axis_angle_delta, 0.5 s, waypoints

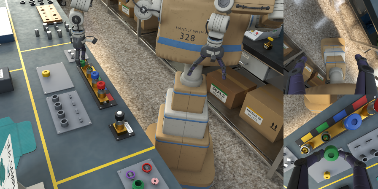R 177 -572 115, 1 -1 -100, 100 2 1, 33, tips 0 -24 146, 0 26 146. L 282 32 192, 0 0 -100, 0 -100 0, 126, tips 0 75 146, 0 -74 147. Base. Camera 1257 -131 828, -77 -9 -63, -15 99 4

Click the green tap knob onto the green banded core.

right position: -2.1 3.3 0.1; rotation: 0.89 0.45 -0.08 1.1; gripper: 1.9; thumb: 0.0 0.8 -0.2; index: 0.0 -1.2 -0.2
left position: 0.0 0.0 0.0; rotation: -0.35 -0.94 -0.02 0.1
base: 0.0 0.0 0.0
